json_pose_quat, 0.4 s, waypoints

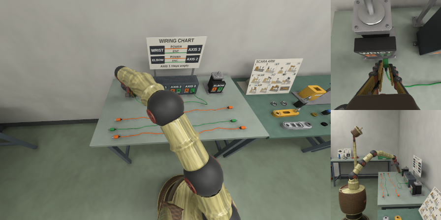R 590 616 76, 34 12 -93, 32 -95 0, 17. Camera 48 218 702, 58 15 -80, 26 -96 0
{"arm": {"position": [0.590, 0.616, 0.076], "rotation": [0.030, -0.970, -0.160, -0.181], "gripper": 0.017}}

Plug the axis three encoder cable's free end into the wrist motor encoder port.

{"arm": {"position": [0.600, 0.619, 0.075], "gripper": 0.000}}
